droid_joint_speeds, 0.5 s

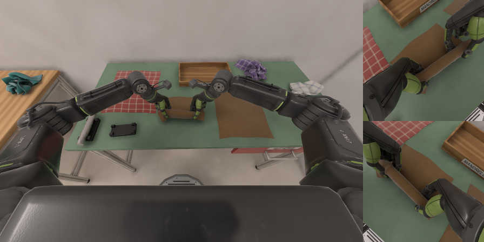R joints 68 37 -79 101 74 -70 55, 443 -65 885, -47 21 -86, 87 26 -41, 20, tips 21 25 125, 24 63 126, 5 58 125, -10 43 56, -22 42 51. L joints 63 38 -73 102 71 -73 53, 441 74 881, -47 -21 -86, -87 26 41, 0, tips 19 -40 122, 24 -59 126, 5 -43 119, -10 -43 56, -22 -42 51. Torso joints 434. Base. Head 0 58. Camera 94 0 1388, 53 0 -85, 0 -100 0

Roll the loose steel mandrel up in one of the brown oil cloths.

[0.00, -0.02, 0.01, -0.05, 0.08, -0.03, -0.04, 0.95, 0.000, 0.000, 0.000, 0.000, 0.000, 0.000, 0.000, 0.000, 0.000, 0.000, 0.000, 0.000, 0.000, 0.000, 0.000, 0.01, -0.03, 0.01, -0.07, 0.08, -0.04, -0.04, 1.00, 0.000, 0.000, 0.000, 0.000, 0.000, 0.000, 0.000, 0.000, 0.000, 0.000, 0.000, 0.000, 0.000, 0.000, 0.000, 0.000, 0.000, 0.000, 0.000, 0.00, 0.00]
